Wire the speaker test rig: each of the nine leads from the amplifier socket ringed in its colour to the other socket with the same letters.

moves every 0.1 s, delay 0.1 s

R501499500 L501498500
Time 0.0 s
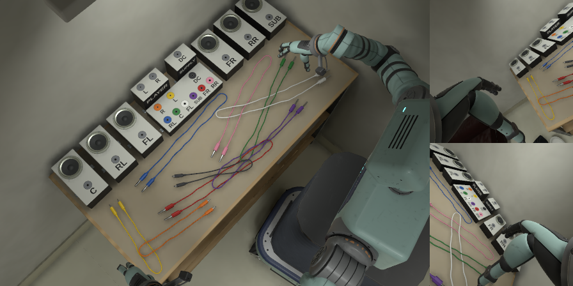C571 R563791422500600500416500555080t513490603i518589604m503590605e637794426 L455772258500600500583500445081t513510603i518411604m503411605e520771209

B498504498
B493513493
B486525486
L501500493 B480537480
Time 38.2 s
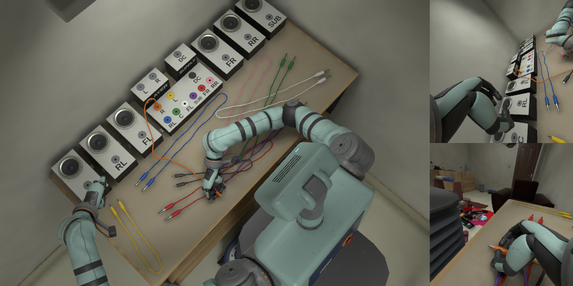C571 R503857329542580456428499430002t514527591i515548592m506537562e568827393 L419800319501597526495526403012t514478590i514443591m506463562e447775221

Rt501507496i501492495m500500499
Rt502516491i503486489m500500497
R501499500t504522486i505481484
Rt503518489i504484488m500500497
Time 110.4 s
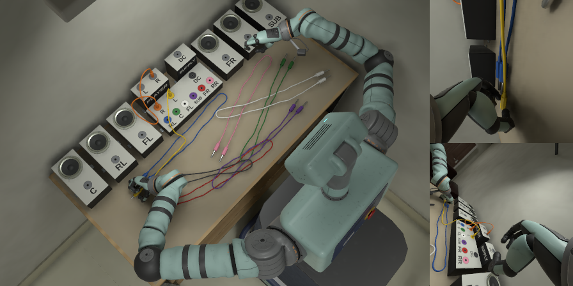C571 R530800438450586494414450489012t514522591i514557591m505536562e636803427 L430857329453574452571500429012t514478591i514443591m505464562e458789267

Lt500496500
Li500505500
Lt500498500i500505500
Lt500498500
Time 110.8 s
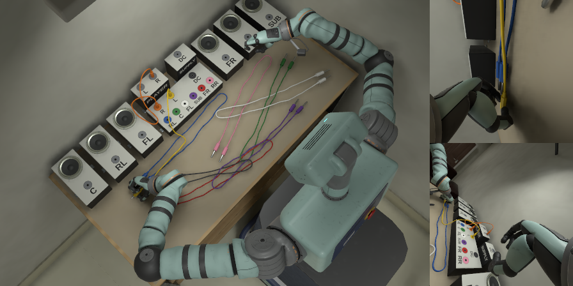C571 R530800438450586494414450489012t514522591i514557591m505536562e636803427 L430857329453574452571500429005t514474591i515449592m505464562e458789267

Lt500498500i501505500
Lt500499500i500501500
Lt501495497i502507496m500500499
Lt502487492i503513491m500500497
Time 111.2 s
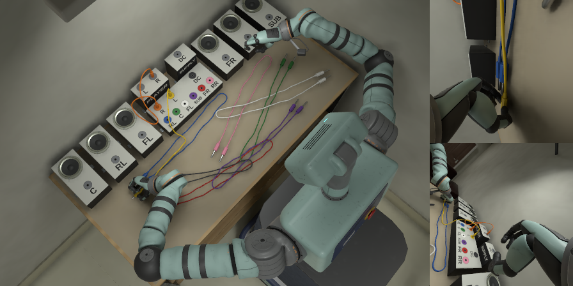C571 R530800438450586494414450489012t514522591i514557591m505536562e636803427 L430857329453574452571500429003t514473591i515452592m505464562e457789267

Lt503482489i504518487
Lt502482489m500500497
Lt502479487i504519486m500500497
hold
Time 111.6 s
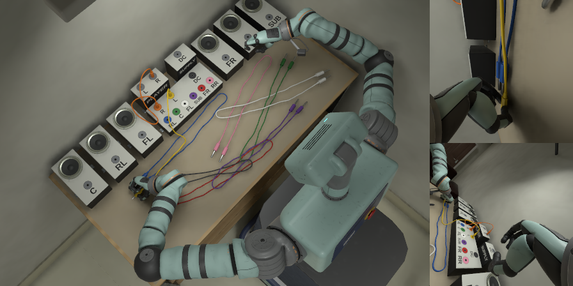C571 R530800438450586494414450489012t514522591i514557591m505536562e636803427 L430857329453574452571500429002t515472591i515453592m505464559e458789267

Lt503478486i505520485m500500497
Lt503478485
Lm500500497
L500498499
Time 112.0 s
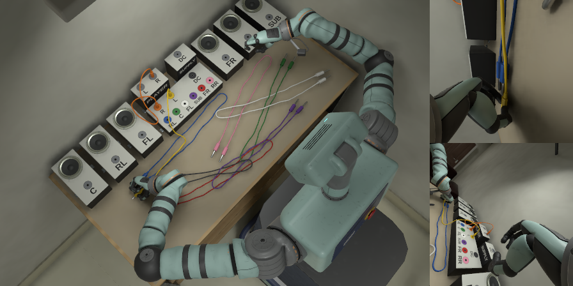C571 R530800438450586494414450489012t514522591i514557591m505536562e636803427 L430857329453574452571500429002t515472591i515453592m505464556e458789267

L500497499
L500492499m500499499
L501487499
L502481501501500499500
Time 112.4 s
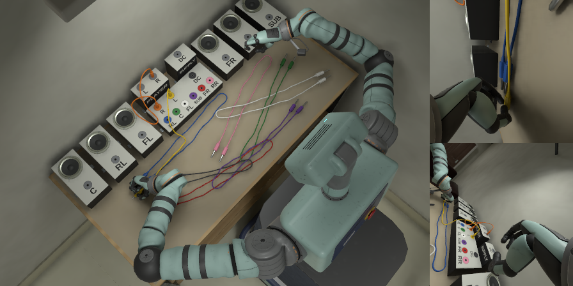C571 R530800438450586494414450489012t514522591i514557591m505536562e636803427 L430854329453574453571500429000t515467588i516458589m505463554e457789267

L504476504503499497500t503482489i504517488m500499499e498486500
L506473509506497494500e498484501
L507477511507497493500t503482488e499488502
L505488506504498496500t504480486i505518485
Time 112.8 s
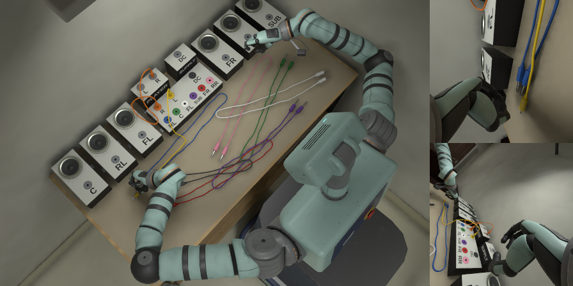C571 R530800438450586494414450489012t514522591i514557591m505536562e636803427 L432845332459580456573500431000t515467590i516459590m505462553e457783266

Lt504479486
L500499499t504479485
Lt503481487i504516487m500500499
Lt502486491i503511491m500499498
Lt501491494i502507494
Lt501495497i501503497m500499498
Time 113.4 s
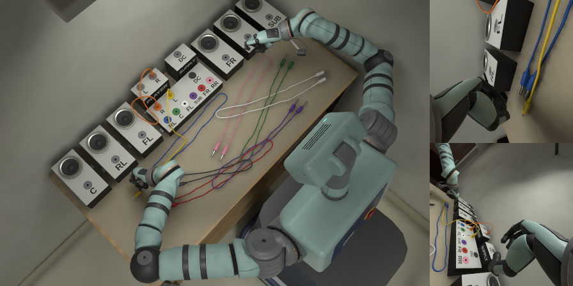C571 R530800438450586494414450489012t514522591i514557591m505536562e636803427 L433843333461582458573500432000t514466590i516459591m505461551e457781266

Lt500500499i500500499
Lm500500501
L503499499501500499500t500502499i500498500m500501503
L506500500503500498500t500506500i499492501m500500505
L508501500504500497500t500511501i499486501m500503507
L508501500504500497500t500512502i498486501m500502509
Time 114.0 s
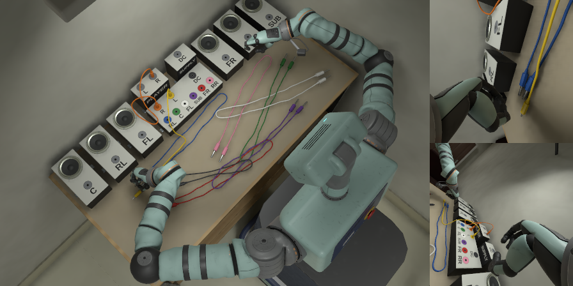C571 R530800438450586494414450489012t514522591i514557591m505536562e636803427 L434844334462583459573500432000t514468589i516455591m505462553e457781265

L505500500503499498500t500508500
Lt500503500i499496500m500500505
L501499499500500499500
Li500501500
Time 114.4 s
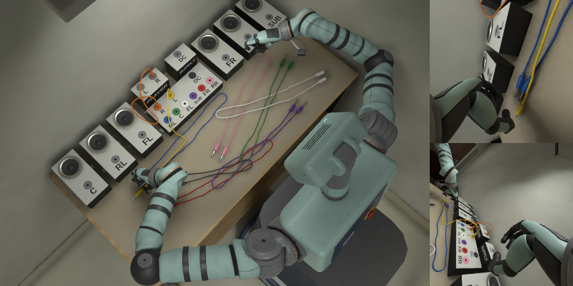C571 R530800438450586494414450489012t514522591i514557591m505536562e636803427 L436845334465586462574501433014t514479590i514442592m505464561e457782264

L501498499
Lt500499500
hold
hold
L498503497
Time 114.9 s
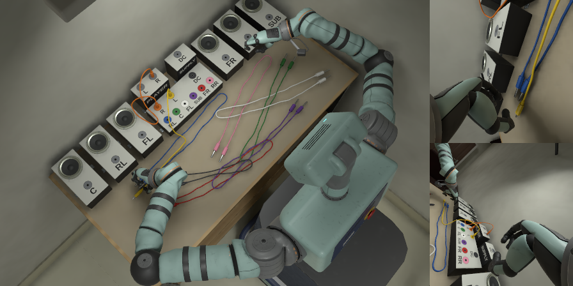C571 R530800438450586494414450489012t514522591i514557591m505536562e636803427 L436845334466586462574500432013t514478590i514443592m505464562e457781264

L495508494
L492514491
L491519489500500501500
L493519491
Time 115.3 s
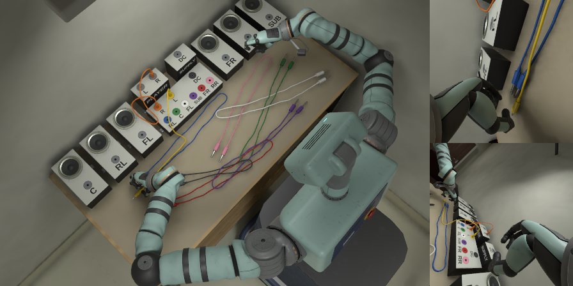C571 R530800438450586494414450489012t514522591i514557591m505536562e636803427 L433850331465586462574500433013t514478590i514443592m505464562e457783263

L496516495
L499511497
L501505499
L501501499
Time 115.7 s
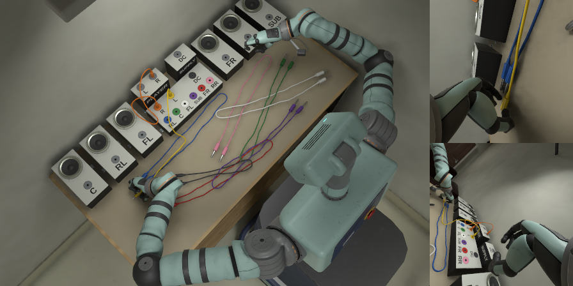C571 R530800438450586494414450489012t514522591i514557591m505536562e636803427 L432856329465586462574500432013t514478590i514443592m505464562e458787262

hold
L500499499
hold
Lt500498500i500503500
Lt500496500i500505500
hold
